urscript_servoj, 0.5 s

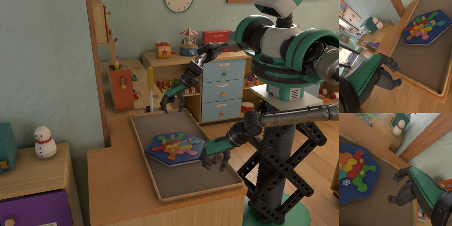R joints 48 55 -63 124 27 -81 73, 458 -166 895, 1 1 -100, 99 -15 1, 50, tips 15 14 125, 24 79 125, 7 79 125, -10 40 66, -22 39 59. L joints 40 82 -52 111 90 -40 -18, 452 308 893, 0 -1 -100, -78 63 -1, 27, tips 15 -26 125, 24 -68 126, 7 -68 126, -10 -40 66, -21 -39 59. Torso joints 288. Base. Camera 819 1051 1485, -24 -87 -43, -96 28 -2
servoj([0.8455, 0.9583, -1.0926, 2.1685, 0.4783, -1.4138, 1.2655]) # right
rq_move(123) # right
set_thumb([0.015, 0.014, 0.125]) # right
set_index([0.024, 0.079, 0.125]) # right
set_middle([0.007, 0.079, 0.125]) # right
set_ring([-0.010, 0.040, 0.066]) # right
set_little([-0.022, 0.039, 0.059]) # right
servoj([0.6937, 1.4398, -0.9125, 1.9301, 1.5638, -0.6984, -0.3106]) # left
rq_move(182) # left
set_thumb([0.015, -0.026, 0.125]) # left
set_index([0.024, -0.068, 0.126]) # left
set_middle([0.007, -0.068, 0.126]) # left
set_ring([-0.010, -0.040, 0.066]) # left
set_little([-0.021, -0.039, 0.059]) # left
set_torso([0.288])
set_base([0.000, 0.000, 0.0000])

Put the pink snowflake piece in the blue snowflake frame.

halt
